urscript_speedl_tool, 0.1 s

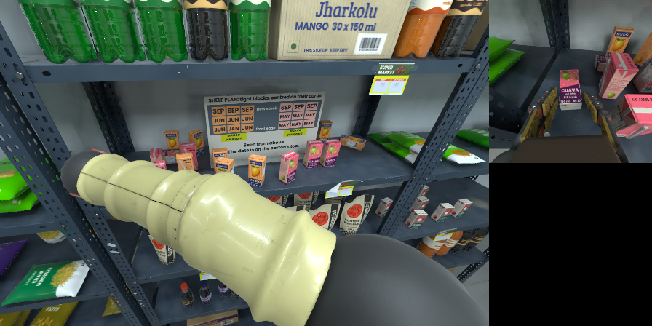R -349 366 479, -32 61 73, 91 0 41, 58. Base. Head -10 32. Camera 400, 0 53 85, 100 0 0

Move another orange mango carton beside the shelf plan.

speedl(in_tool([0.000, 0.000, 0.000, 0.00, 0.00, 0.00]), a=5)
rq_move(142)
set_base([0.000, 0.000, 0.00])
set_head([0.00, 0.00])
